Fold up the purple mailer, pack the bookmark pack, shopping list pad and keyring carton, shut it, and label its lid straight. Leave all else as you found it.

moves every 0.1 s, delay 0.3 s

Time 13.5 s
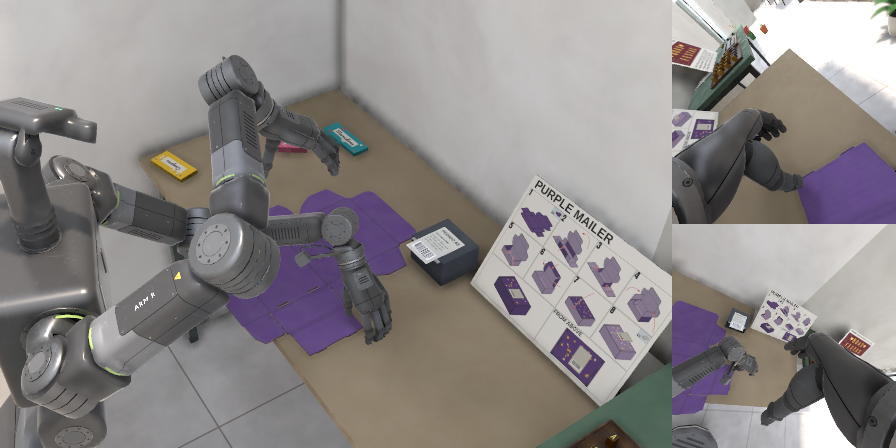C542 R485721535500600500596500526096t515488623i521606624m504606625r487607622l472604602e467694452 L514832541500600500448500585073t515497625i521409626m504410625r488408622l472407608e429797574

R500502499 L500502500
R501509499e503512501 L500509500e501510500
R500516499e505521502 L499517499e501520502
R500520499e505525502 L499520499e501525503
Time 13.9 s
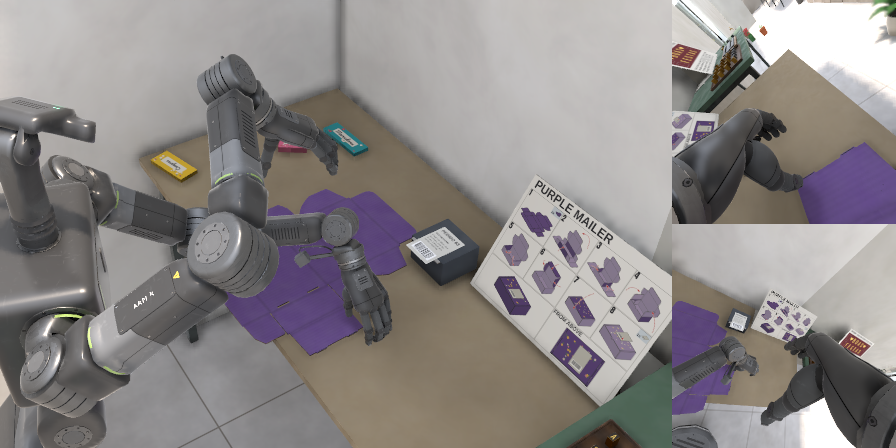C542 R484721535500600500596500526096t515488623i521606624m504606625r487607622l472604602e467694452 L514832541501600500448500585073t515497625i521409626m504410625r488408622l472407608e429797574

R498513499e504518501 L500513500e502518503
R497505499e502510501 Le501509502
hold
hold
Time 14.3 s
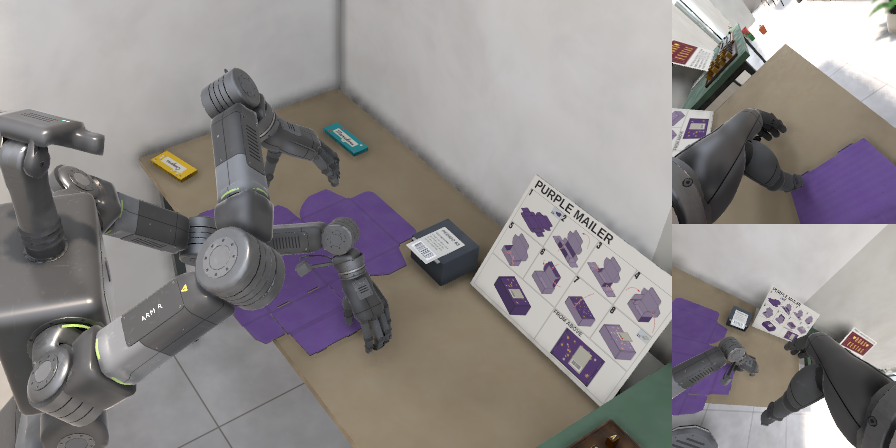C542 R485728535500600500596500526096t515488623i521606624m504606625r487607622l472604602e469701453 L514839541500600500448500585073t515497625i521409626m504410625r488408622l472407608e429803574

hold
hold
hold
B499503503
